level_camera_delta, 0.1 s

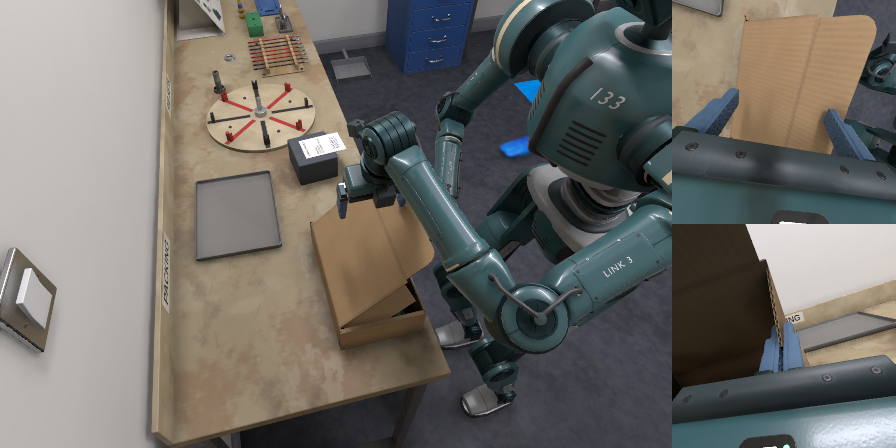R 39 726 653, -96 -24 -13, -16 8 98, 2. L 55 596 536, -6 97 25, 97 -1 24, 104. Base. Camera 849, -2 77 64, 100 2 0

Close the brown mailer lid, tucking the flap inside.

R499507497502499496498 L519516505500499500500 B500500500
